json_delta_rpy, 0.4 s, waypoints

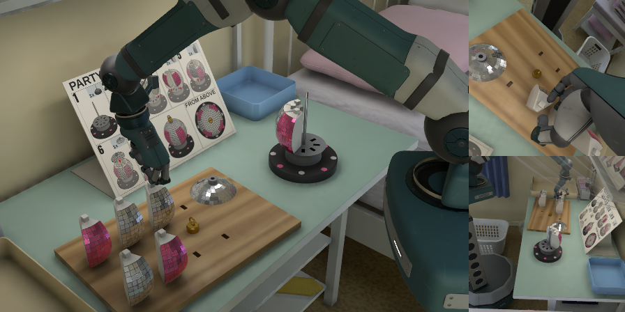R 596 -238 151, 32 -35 -88, -68 56 -48, 15, tips 17 26 106, 17 68 107, 6 43 74. Base. Camera 351 735 833, 5 -84 -55, -100 -5 -1

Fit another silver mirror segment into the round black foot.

{"arm": {"position": {"x": 0.9, "y": -1.1, "z": -1.2}, "rotation": {"roll": -0.1, "pitch": -0.3, "yaw": -0.1}, "grip": 0.04, "thumb": {"thumb_x": 2.0, "thumb_y": 12.5, "thumb_z": 3.5}, "index": {"index_x": 0.1, "index_y": -0.4, "index_z": -0.2}, "middle": {"middle_x": 0.0, "middle_y": 0.1, "middle_z": -0.2}}}
